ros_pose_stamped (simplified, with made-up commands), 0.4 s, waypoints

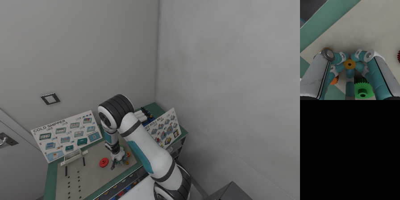R 440 137 33, -4 -5 -100, 100 0 -4, 20, tips 0 -18 146, 16 -6 146, 10 14 146, -10 15 146, -17 -6 146. Base. Camera 15 140 905, 67 -44 -60, -55 -83 0
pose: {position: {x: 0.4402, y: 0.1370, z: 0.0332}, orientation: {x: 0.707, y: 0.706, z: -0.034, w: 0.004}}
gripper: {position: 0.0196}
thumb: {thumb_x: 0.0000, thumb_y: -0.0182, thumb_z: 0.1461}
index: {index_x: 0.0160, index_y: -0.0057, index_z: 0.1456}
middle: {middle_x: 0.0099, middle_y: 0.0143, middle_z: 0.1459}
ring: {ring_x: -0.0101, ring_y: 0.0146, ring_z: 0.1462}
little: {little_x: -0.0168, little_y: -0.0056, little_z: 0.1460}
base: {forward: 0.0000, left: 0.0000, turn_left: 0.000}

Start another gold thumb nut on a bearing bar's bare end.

pose: {position: {x: 0.4400, y: 0.1366, z: 0.0576}, orientation: {x: 0.707, y: 0.706, z: -0.034, w: 0.003}}
gripper: {position: 0.0051}
thumb: {thumb_x: 0.0000, thumb_y: -0.0056, thumb_z: 0.1390}
index: {index_x: 0.0009, index_y: -0.0007, index_z: 0.1365}
middle: {middle_x: 0.0000, middle_y: 0.0006, middle_z: 0.1363}
ring: {ring_x: -0.0010, ring_y: -0.0003, ring_z: 0.1363}
little: {little_x: -0.0011, little_y: -0.0007, little_z: 0.1365}
base: {forward: 0.0000, left: 0.0001, turn_left: 0.000}
